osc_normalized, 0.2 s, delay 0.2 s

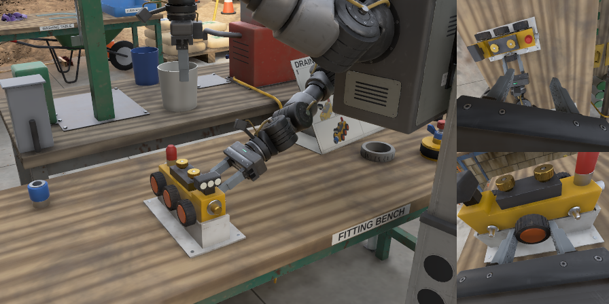R 351 315 897, 20 88 -43, 97 -22 0, 55. L 451 310 1153, 0 0 -100, 77 -64 0, 63. Base. Camera -398 968 1448, 66 -62 -42, -69 -73 -1

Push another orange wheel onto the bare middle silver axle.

[0.003, 0.027, 0.005, 0.000, 0.000, 0.000, 0.18, 0.000, 0.000, 0.000, 0.000, 0.000, 0.000, -0.15, 0.000, 0.000, 0.000]
